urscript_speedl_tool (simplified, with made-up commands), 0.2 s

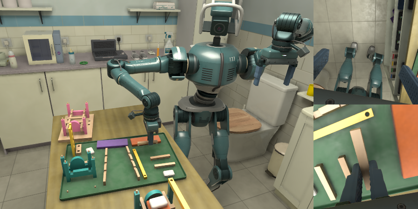R -8 616 841, 0 100 0, -22 0 98, 12. L 438 285 778, 0 100 0, -99 0 -11, 110. Base. Camera 691, 2 45 89, 100 -4 0

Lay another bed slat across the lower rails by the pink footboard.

right: speedl(in_tool([0.167, 0.163, -0.033, 0.00, 0.00, 0.00]), a=5)
right: rq_move(236)
left: speedl(in_tool([0.000, 0.000, 0.000, 0.00, 0.00, 0.00]), a=5)
left: rq_move(0)
set_base([0.000, 0.000, 0.00])
